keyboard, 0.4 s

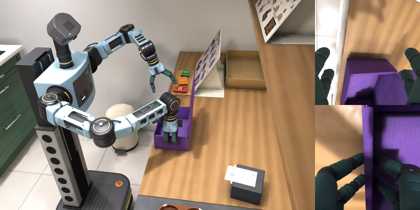R 10 920 1012, 0 100 0, 18 0 98, 3, tips 18 -8 130, 19 11 130, -19 11 131, -19 -8 130. L -13 822 1352, 33 94 -9, 94 -33 7, 106, tips 19 61 131, 19 -61 131, -19 -61 131, -19 61 131. Base. Camera 1838, -3 58 82, 100 6 0

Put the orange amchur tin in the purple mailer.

R> q1 x3 L> a5 r7 w52 i4 e8 j11
